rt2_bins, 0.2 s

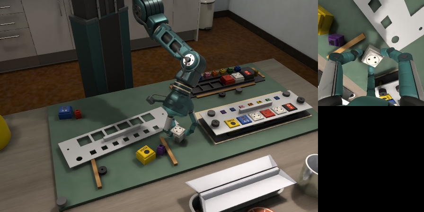R 409 -156 795, 0 0 -100, 0 100 0, 51, tips 0 -33 153, 30 17 153, -29 17 153. Base. Camera 827 -754 1457, -51 61 -61, 77 64 -1

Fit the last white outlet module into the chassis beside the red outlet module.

0 128 128 124 128 128 128 201 128 133 125 121 124 124 135 124 124 128 128 128
